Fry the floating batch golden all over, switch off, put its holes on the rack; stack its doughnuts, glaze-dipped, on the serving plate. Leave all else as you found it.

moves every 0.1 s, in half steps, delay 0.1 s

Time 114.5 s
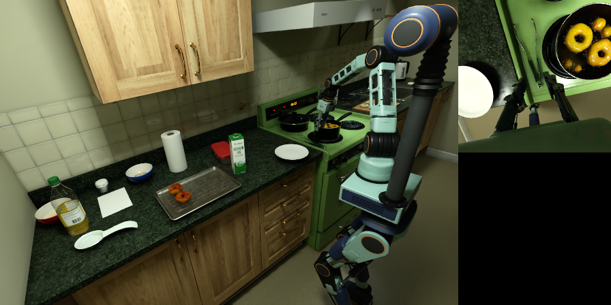C527 R635643595488598517583500556046e658535506

hold
hold
hold
hold
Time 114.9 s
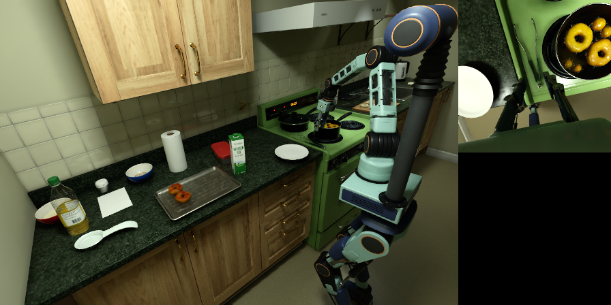C527 R635643595488598517583500556046e658535506

hold
hold
hold
hold
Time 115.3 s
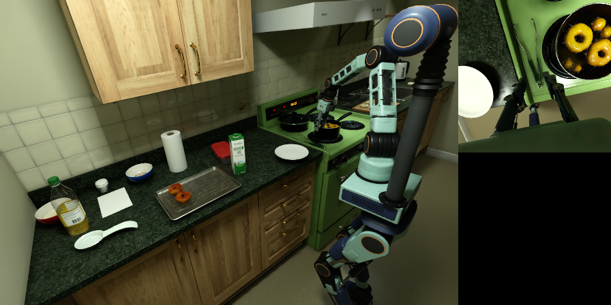C527 R635643595488598517583500556046e658535506

hold
hold
hold
hold
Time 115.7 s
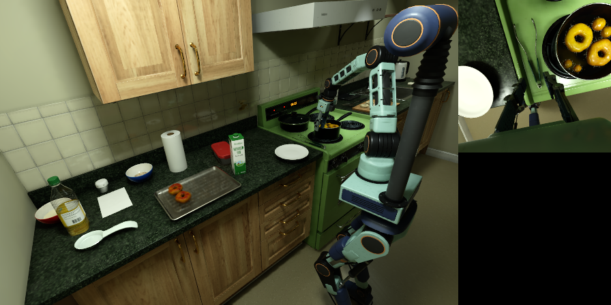C527 R635643595488598517583500556046e658535506

hold
hold
hold
hold
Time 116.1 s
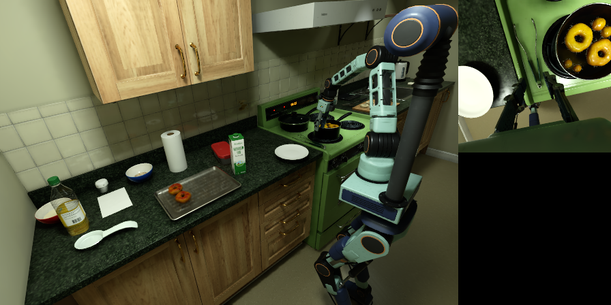C527 R635643595488598517583500556046e658535506

hold
hold
hold
hold
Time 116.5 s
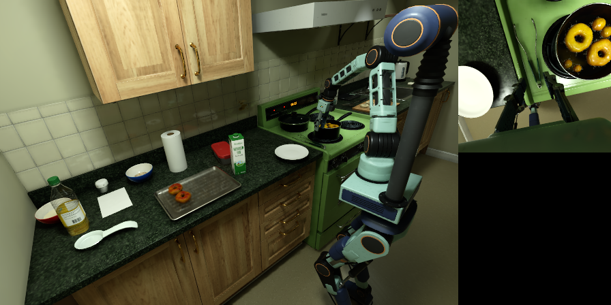C527 R635643595488598517583500556046e658535506

hold
hold
hold
hold
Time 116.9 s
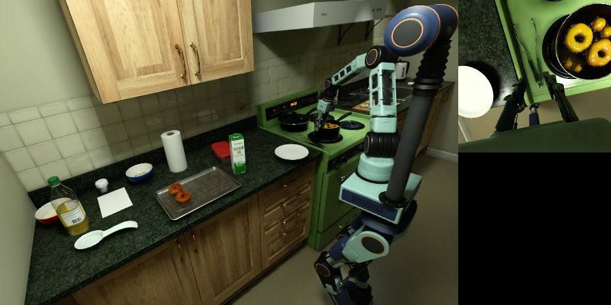C527 R635643595488598517583500556046e658535506

hold
hold
hold
hold
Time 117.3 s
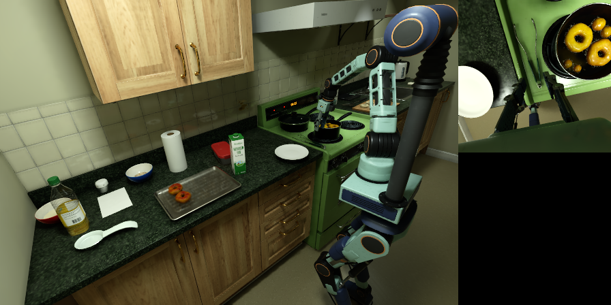C527 R635643595488598517583500556046e658535506

hold
hold
hold
hold
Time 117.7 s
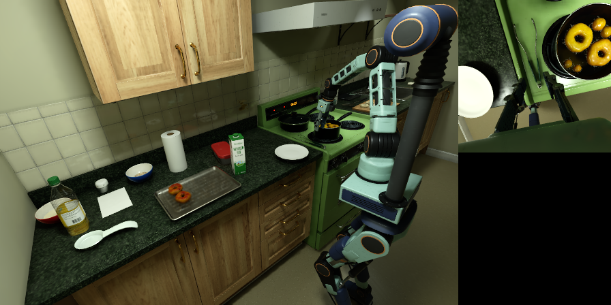C527 R635643595488598517583500556046e658535506

hold
hold
hold
hold
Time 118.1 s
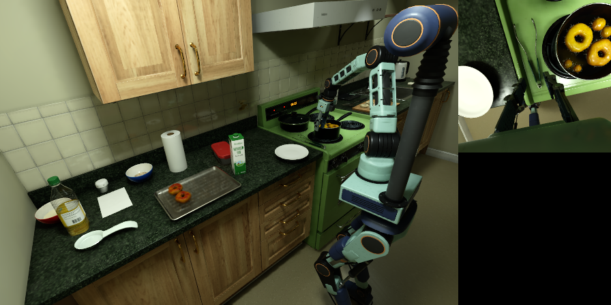C527 R635643595488598517583500556046e658535506

hold
hold
hold
hold
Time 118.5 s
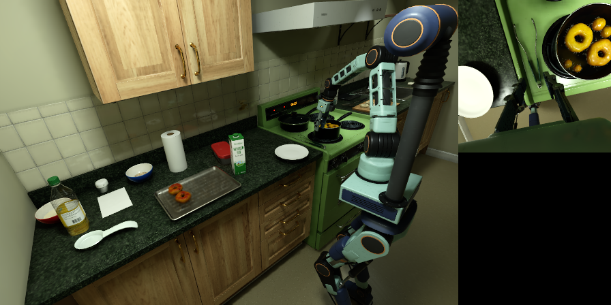C527 R635643595488598517583500556046e658535506

hold
hold
hold
hold
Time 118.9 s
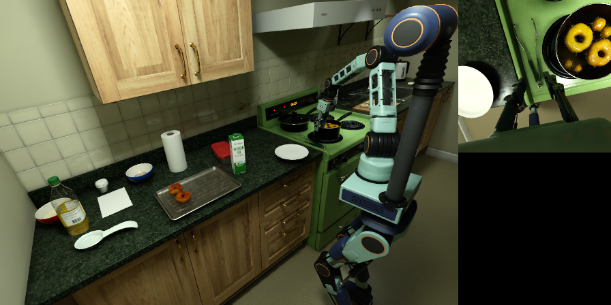C527 R635643595488598517583500556046e658535506

hold
hold
hold
hold
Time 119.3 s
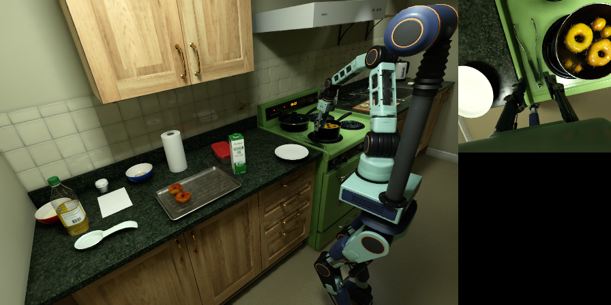C527 R635643595488598517583500556046e658535506

hold
hold
hold
hold
